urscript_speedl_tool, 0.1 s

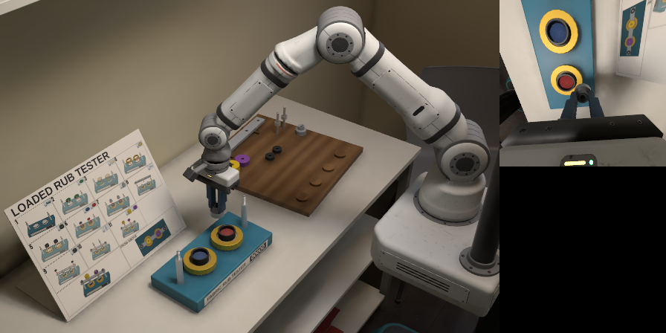R -75 1069 1315, 0 100 1, -81 0 59, 20. Base. Camera 1203, 0 58 81, 100 -1 0

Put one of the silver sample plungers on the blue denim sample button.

speedl(in_tool([0.231, -0.078, -0.026, 0.00, 0.00, 0.00]), a=5)
rq_move(228)
set_base([0.000, 0.000, 0.00])
